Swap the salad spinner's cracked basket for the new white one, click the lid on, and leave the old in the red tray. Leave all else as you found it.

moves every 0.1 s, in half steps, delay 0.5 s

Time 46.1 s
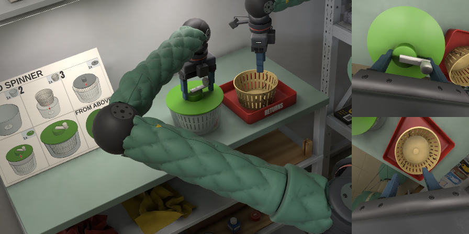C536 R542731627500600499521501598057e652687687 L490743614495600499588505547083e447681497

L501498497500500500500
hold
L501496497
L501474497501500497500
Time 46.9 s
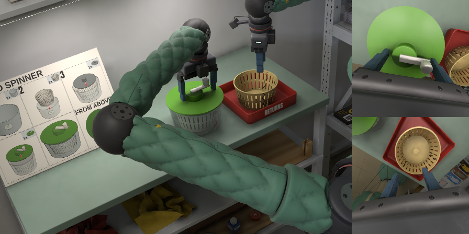C536 R542731627500600499521501598057e652687687 L490743614495600499588505547101e447681496

L503462404
L502484387
L503488385e486510405
L503490400e492508418
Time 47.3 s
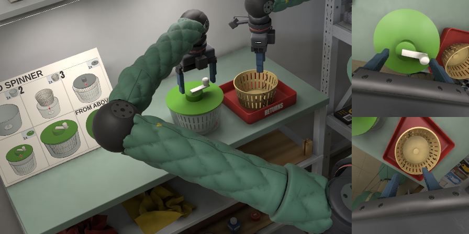C536 R541731628500600499521501598057e652687687 L490731612496600500588504547101e449675492

L504490421e495508436
L503494453
L502498479
hold
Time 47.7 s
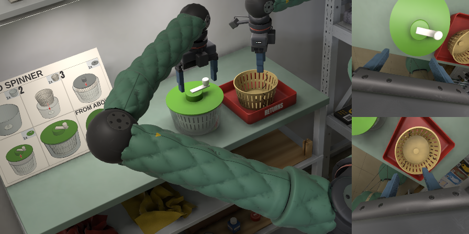C536 R541731627500600499521501598057e652687687 L491724592496600500588503547101e446674472

hold
hold
hold
hold
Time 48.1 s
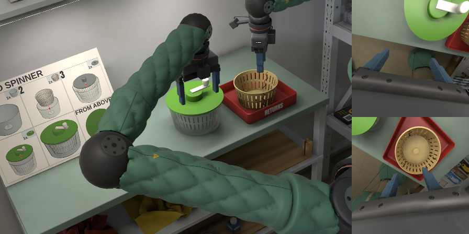C536 R542731627500600499521501598057e652687687 L491722579496600500588503546101e446675462

hold
hold
hold
hold
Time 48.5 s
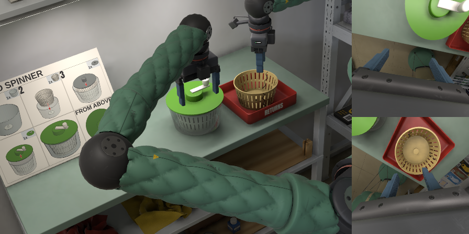C536 R541731627500600499521501598057e652687687 L491722579496600500588503547101e446675462

hold
hold
hold
hold
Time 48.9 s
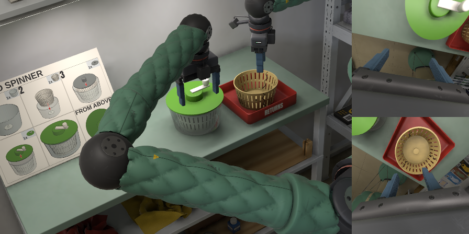C536 R541731627500600499521501598057e652687687 L491722579496600500588504547101e446675462

hold
hold
hold
hold
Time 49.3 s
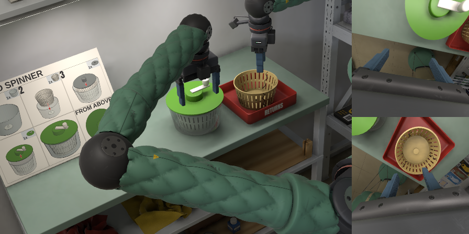C536 R542731627500600499521501598057e652687687 L491722579496600500588504547101e446675462

done
